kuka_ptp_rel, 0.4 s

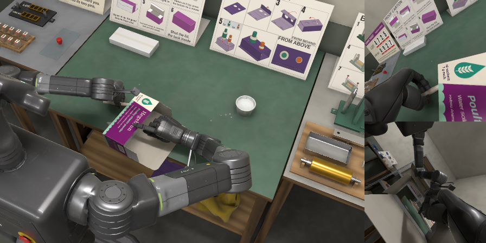R joints 73 39 -122 73 29 64 19, 439 -73 851, 19 82 -55, -25 58 78, 0, tips 32 78 95, 29 110 121, 5 40 64, -10 38 59, -22 37 54. L joints 63 25 -81 98 27 -91 92, 507 89 841, 0 0 -100, -93 -37 0, 8, tips 15 -34 124, 24 -57 125, 6 -58 124, -10 -42 56, -22 -42 51. Torso joints 310. Base. Camera -232 -493 1976, 54 24 -81, 42 -91 1

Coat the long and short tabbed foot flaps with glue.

L: PTP_REL {A1 -0.79, A2 4.63, A3 -0.27, A4 2.68, A5 -0.08, A6 2.06, A7 -0.34}
L: GRIP(0.0)
